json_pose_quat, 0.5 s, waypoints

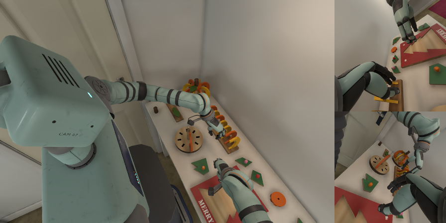R 359 -66 152, 0 0 -100, 34 94 -1, 42, tips 13 12 105, 18 66 105, 3 67 105. L 441 90 154, -1 -1 -100, -56 83 0, 16, tips 13 -25 105, 20 -54 106, 5 -53 105. Base. Camera 132 -233 936, 17 57 -80, 91 -41 -10
{"right": {"position": [0.359, -0.066, 0.152], "rotation": [0.002, -0.174, -0.985, 0.002], "gripper": 0.042, "thumb": [0.013, 0.012, 0.105], "index": [0.018, 0.066, 0.105], "middle": [0.003, 0.067, 0.105]}, "left": {"position": [0.441, 0.090, 0.154], "rotation": [0.007, 0.295, -0.955, 0.001], "gripper": 0.016, "thumb": [0.013, -0.025, 0.105], "index": [0.020, -0.054, 0.106], "middle": [0.005, -0.053, 0.105]}, "base": [0.000, 0.000, 0.000]}

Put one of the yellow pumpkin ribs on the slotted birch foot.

{"right": {"position": [0.358, -0.067, 0.152], "rotation": [0.001, -0.174, -0.985, 0.002]}, "left": {"position": [0.536, 0.044, 0.144], "rotation": [0.000, 0.000, -1.000, 0.000]}}
